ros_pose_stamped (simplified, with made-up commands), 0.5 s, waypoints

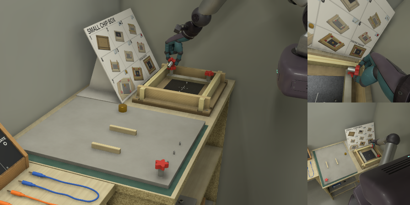R 585 -340 89, 1 -1 -100, 91 -42 1, 11, tips 15 28 124, 16 64 125, 6 45 62, -10 43 55, -22 42 51. Base. Camera 134 1229 630, 29 -87 -41, -94 -34 4
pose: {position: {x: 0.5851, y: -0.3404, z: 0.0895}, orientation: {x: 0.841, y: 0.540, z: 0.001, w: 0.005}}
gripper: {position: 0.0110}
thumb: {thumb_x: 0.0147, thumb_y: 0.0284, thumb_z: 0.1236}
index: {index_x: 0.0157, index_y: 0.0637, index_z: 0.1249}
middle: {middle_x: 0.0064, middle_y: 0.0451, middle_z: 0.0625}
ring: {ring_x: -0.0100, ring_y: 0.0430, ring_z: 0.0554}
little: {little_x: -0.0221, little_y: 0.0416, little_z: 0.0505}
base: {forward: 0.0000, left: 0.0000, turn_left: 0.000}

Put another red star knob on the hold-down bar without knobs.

pose: {position: {x: 0.5681, y: -0.3264, z: 0.0962}, orientation: {x: 0.862, y: 0.506, z: -0.020, w: 0.020}}
gripper: {position: 0.0000}
thumb: {thumb_x: 0.0167, thumb_y: 0.0472, thumb_z: 0.1181}
index: {index_x: 0.0179, index_y: 0.0473, index_z: 0.1193}
middle: {middle_x: 0.0064, middle_y: 0.0448, middle_z: 0.0628}
ring: {ring_x: -0.0102, ring_y: 0.0424, ring_z: 0.0559}
little: {little_x: -0.0218, little_y: 0.0416, little_z: 0.0504}
base: {forward: -0.0001, left: 0.0000, turn_left: 0.000}
